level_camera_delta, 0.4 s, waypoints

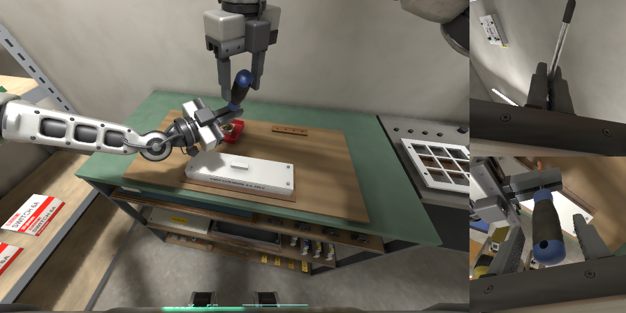R 13 175 322, 0 100 0, 81 0 58, 61. L 5 258 364, 82 0 58, -53 -41 74, 5. Base. Head 0 50. Camera 449, 0 77 64, 100 0 0

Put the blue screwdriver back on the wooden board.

R529542458500500500500 L501500500570500549495 B500500500 E500500
